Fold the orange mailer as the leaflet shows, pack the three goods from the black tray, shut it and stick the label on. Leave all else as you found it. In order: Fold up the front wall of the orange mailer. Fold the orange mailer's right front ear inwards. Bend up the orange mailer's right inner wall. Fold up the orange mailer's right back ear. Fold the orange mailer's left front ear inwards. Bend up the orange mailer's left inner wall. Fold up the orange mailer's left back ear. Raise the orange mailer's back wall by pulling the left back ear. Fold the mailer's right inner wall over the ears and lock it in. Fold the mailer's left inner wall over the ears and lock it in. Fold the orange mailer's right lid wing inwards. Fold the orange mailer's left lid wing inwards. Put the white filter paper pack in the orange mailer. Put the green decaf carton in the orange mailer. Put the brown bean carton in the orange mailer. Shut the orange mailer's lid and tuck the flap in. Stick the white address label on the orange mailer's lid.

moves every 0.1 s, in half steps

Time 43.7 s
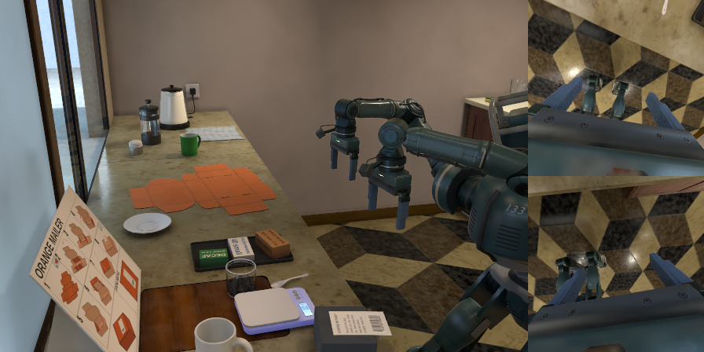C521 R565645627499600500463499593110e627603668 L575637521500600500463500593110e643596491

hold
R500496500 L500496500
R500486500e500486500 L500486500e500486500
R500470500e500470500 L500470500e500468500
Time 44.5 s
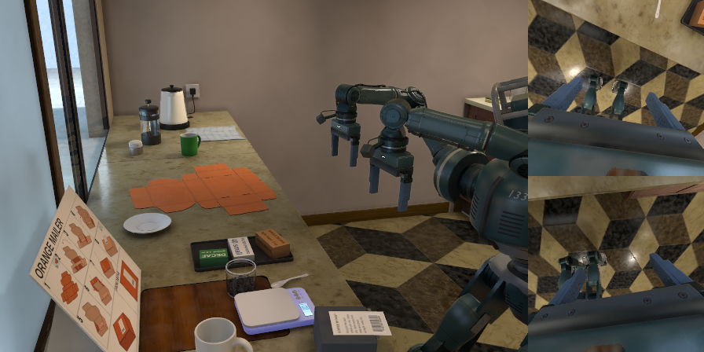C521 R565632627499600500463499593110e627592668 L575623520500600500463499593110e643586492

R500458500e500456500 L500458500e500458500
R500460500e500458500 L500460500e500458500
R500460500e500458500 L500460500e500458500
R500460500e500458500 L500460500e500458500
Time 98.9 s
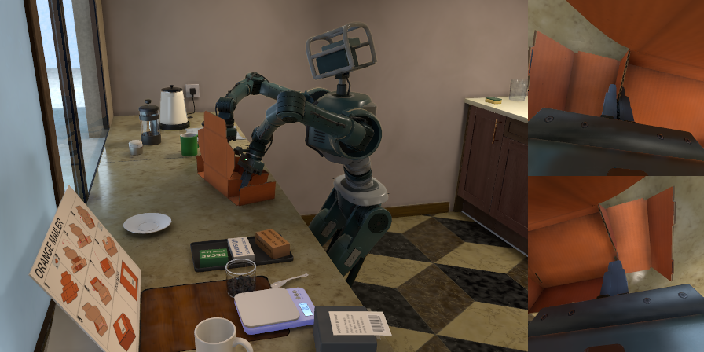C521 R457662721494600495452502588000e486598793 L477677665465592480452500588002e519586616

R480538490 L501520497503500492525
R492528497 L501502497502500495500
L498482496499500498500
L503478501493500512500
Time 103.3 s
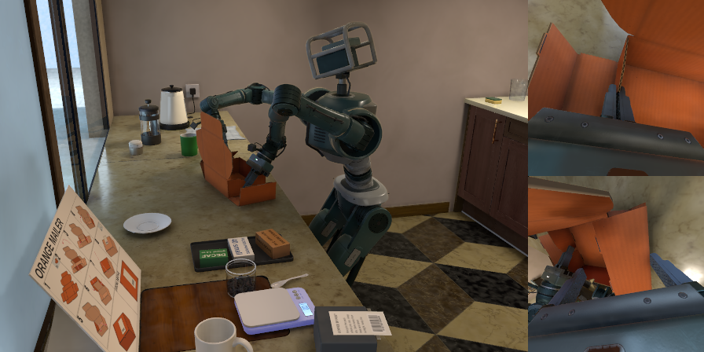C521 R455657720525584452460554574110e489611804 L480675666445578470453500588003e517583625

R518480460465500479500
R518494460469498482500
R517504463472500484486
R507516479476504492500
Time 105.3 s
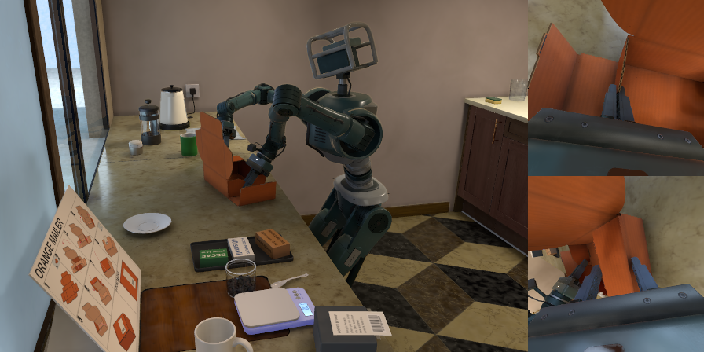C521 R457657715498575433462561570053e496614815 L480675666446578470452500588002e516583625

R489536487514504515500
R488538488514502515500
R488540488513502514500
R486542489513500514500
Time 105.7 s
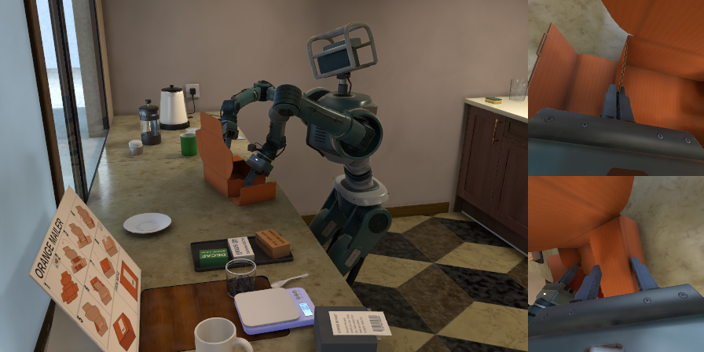C521 R457658714487582444458546578053e495609813 L480675666446578470452500588002e516584625

R486544489513500514495
R484548490518502518500e484488477
R483552488520504523494e482484471
R483556488519502526500e481490469
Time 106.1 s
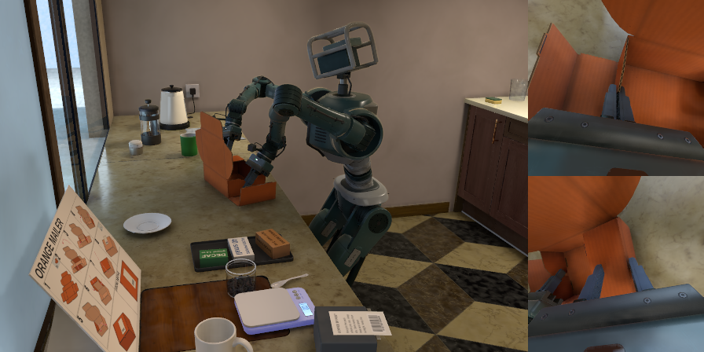C521 R457659714474586456455529584044e493604809 L480675666446578470452500588002e516584625

R480558487518500527495
R479564488519500526500
R490508498498500496500 L490506498501500497500
R490506498492498488500
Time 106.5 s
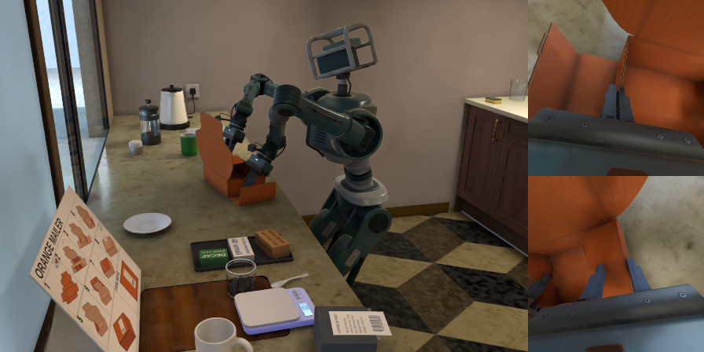C521 R456660715464587466454515588039e491600805 L479675665446578470452500588002e516583625

hold
R500508496
hold
hold
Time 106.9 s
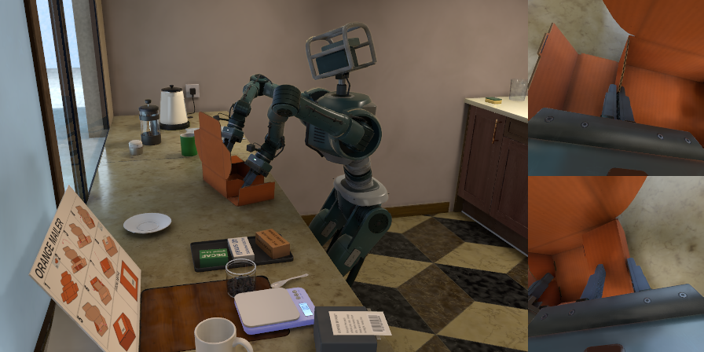C521 R456660714463586465453515587039e492601805 L479675665446578470451500587002e516583625

R492514511509498505500 L498514501502500495500
R483524524521498512500 L496524502505500491500
R482526527524498513500 L496526502505500488500
R486524518517498507507
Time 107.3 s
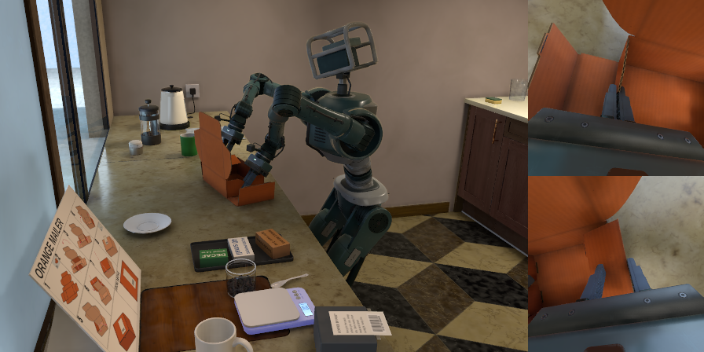C521 R454661718456586476452500588040e491600804 L479675665446578470451500587002e516584625

R491522509
R493520508497500495509
R493522508488500488500
R495522504477500485500
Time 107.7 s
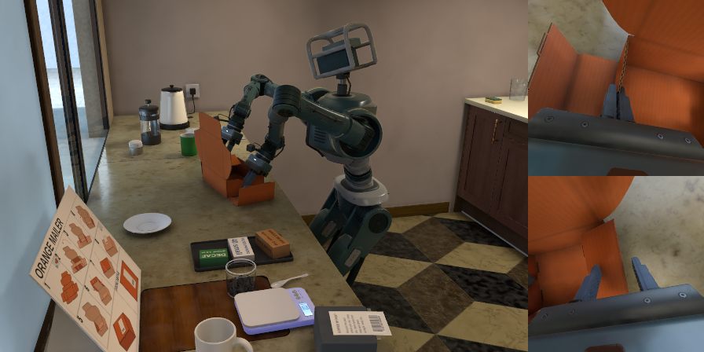C521 R453662719460586469451508587053e492601806 L479675665446578470452500588002e516584625

R495522503471500481500
R496522502470500479494e520524532
R501520484482500482500e502514508
R507518463497500488500e479498470
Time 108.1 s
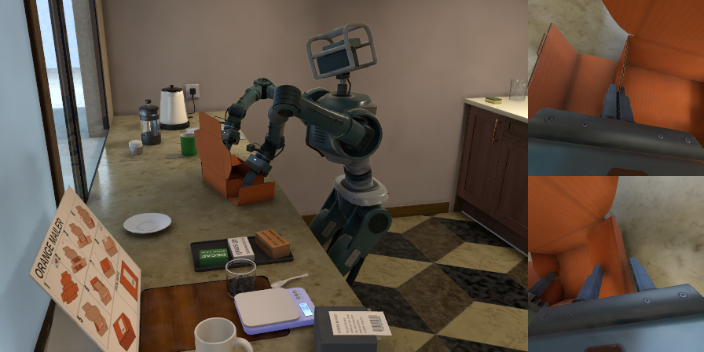C521 R454664717470583453453530583047e496606813 L479675665446578470452500588002e516584625

R504518462505500493500e474494464
R497510479
hold
R497502499
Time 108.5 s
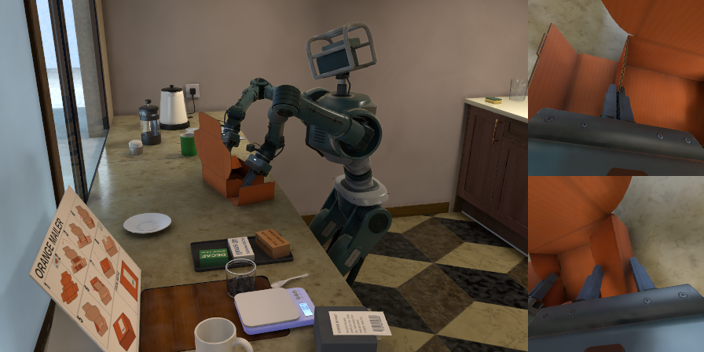C521 R455665713472585456454529584047e492606808 L479675665446578469451500587002e516584625

hold
hold
R495510498509498509497
R489516496519498520491
R487522495524500526500
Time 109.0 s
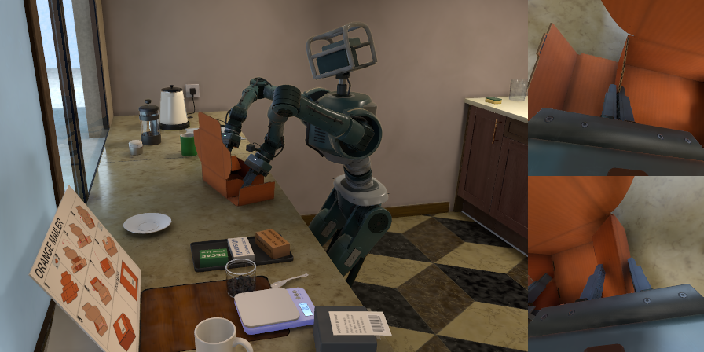C521 R454666714468585459452522585041e491604806 L479675665446578469451500587002e516584625

R488528493522502527490
R486530498512502525490 L497528499506502490500
R485532496501498520490
R483534502498498510490
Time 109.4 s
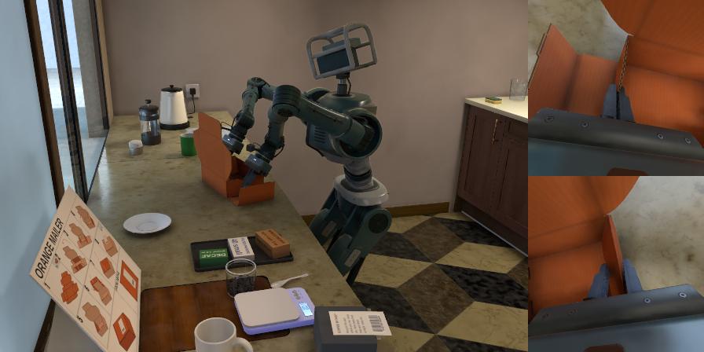C521 R452669715449581471451501587023e489604802 L479675665446578469451500587002e516584625

R484538503498498501490
R482546504
R483552502
R485556501
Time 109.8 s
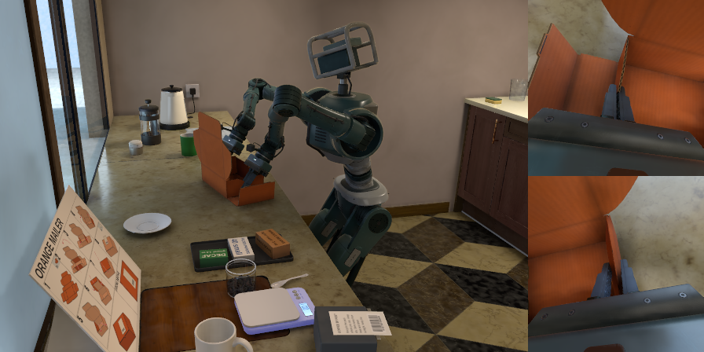C521 R452669715447579469450501587016e489606803 L479675665446578469451500587002e516584625

R484556499502502495493
R488550497e491512491
R489550496
R489556496
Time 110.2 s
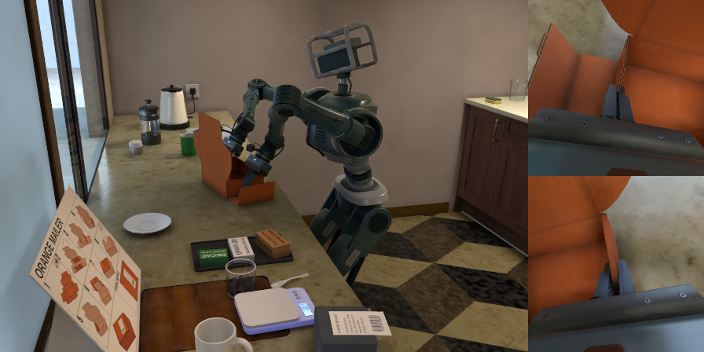C521 R451671716447579469450501587011e489606803 L479675665446578469451500587002e516584625

R491564495
R491566495
R494562496
hold
